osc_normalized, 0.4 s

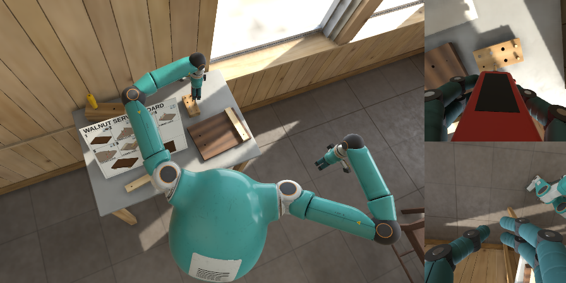R 278 -414 235, 0 0 -100, -62 78 -1, 13, tips 0 -16 145, 12 14 146, -12 14 146. L 564 192 174, 1 -1 -100, 98 21 1, 35, tips 0 26 145, 12 -26 146, -12 -26 146. Base. Camera -177 120 1359, 39 -3 -92, 14 -99 9

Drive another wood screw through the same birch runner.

[0.000, 0.000, 0.000, 0.000, 0.000, 0.000, 0.80, 0.000, 0.000, 0.000, 0.000, 0.000, 0.000, 0.000, 0.000, 0.000, 0.001, -0.001, 0.080, 0.000, 0.000, 0.000, 0.68, 0.000, 0.000, 0.000, 0.000, 0.000, 0.000, 0.000, 0.000, 0.000, 0.000, 0.000, 0.000]
